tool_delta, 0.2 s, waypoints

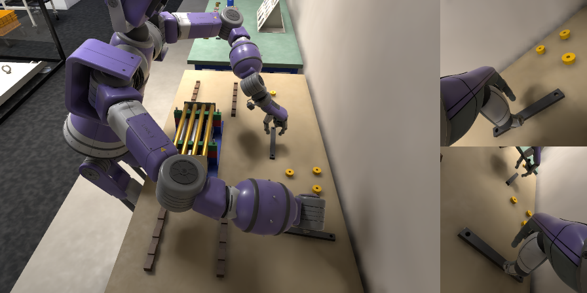R 250 724 452, 25 97 -5, 19 0 98, 19, tips 15 23 124, 16 70 125, 7 43 74, -10 40 66. L 215 723 859, -1 100 0, -99 -1 16, 19, tips 15 -23 124, 15 -71 126, 7 -44 74, -10 -40 66. Base. Camera 784, 0 68 73, 100 0 0

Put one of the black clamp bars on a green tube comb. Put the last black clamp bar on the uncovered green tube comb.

R509498526500500500498t500502500i500498500m500500500r500500499 L500499528501500500497t500497500i500504500m500500500r500500500
